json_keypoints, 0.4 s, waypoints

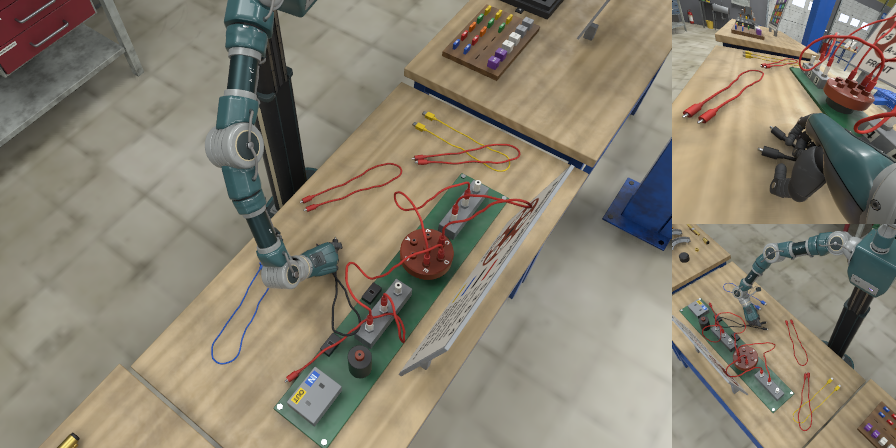R 320 -410 814, -24 35 -90, 63 77 13, 17, tips 17 24 106, 17 70 108, 6 43 74, -10 40 66, -22 39 59. Base. Camera 781 -1017 2181, -30 44 -85, 87 49 -5
{"arm": {"points": [349.7, -453.0, 922.6, 308.5, -424.8, 811.9, 332.1, -396.1, 816.8], "thumb": [16.7, 24.0, 106.4], "index": [16.9, 69.8, 107.5], "middle": [6.1, 43.2, 74.1], "ring": [-9.6, 39.7, 65.7], "little": [-21.5, 39.0, 59.1]}, "base": [0.0, 0.0, 0.000]}

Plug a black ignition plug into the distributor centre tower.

{"arm": {"points": [347.8, -436.3, 922.1, 308.3, -420.0, 808.6, 330.5, -394.3, 809.7], "thumb": [17.3, 26.9, 105.9], "index": [17.4, 65.9, 106.9], "middle": [6.0, 44.2, 74.1], "ring": [-9.6, 39.7, 65.4], "little": [-21.4, 39.0, 59.2]}, "base": [0.1, 0.0, 0.000]}
